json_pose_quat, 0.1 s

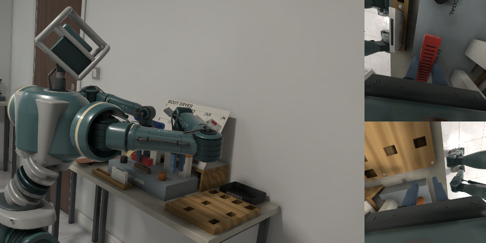R 386 -254 156, -1 0 -100, -100 7 1, 34. L 450 -2 120, -1 1 -100, 100 -7 -1, 27. Base. Camera -579 -1017 538, 77 61 -16, 63 -77 11
{"right": {"position": [0.386, -0.254, 0.156], "rotation": [0.004, 0.680, -0.733, -0.002], "gripper": 0.034}, "left": {"position": [0.450, -0.002, 0.120], "rotation": [0.004, -0.731, -0.682, 0.000], "gripper": 0.027}, "base": [0.000, 0.000, 0.000]}

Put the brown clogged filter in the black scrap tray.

{"right": {"position": [0.387, -0.248, 0.156]}, "left": {"position": [0.436, 0.020, 0.130], "rotation": [0.003, -0.731, -0.682, 0.000], "gripper": 0.000}}
